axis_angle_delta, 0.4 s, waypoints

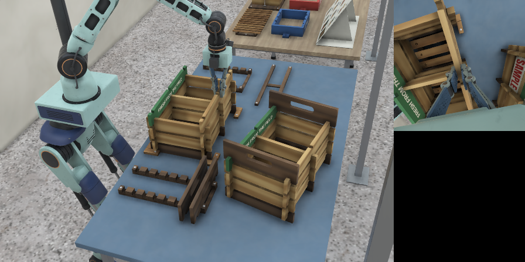R 539 168 992, 0 0 -100, 100 2 0, 11. Base. Camera 1044 -1219 1944, -32 72 -61, 93 35 -7

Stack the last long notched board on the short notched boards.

position: 0.0 0.0 -0.7; rotation: -0.02 -0.81 -0.59 0.9; gripper: 0.0
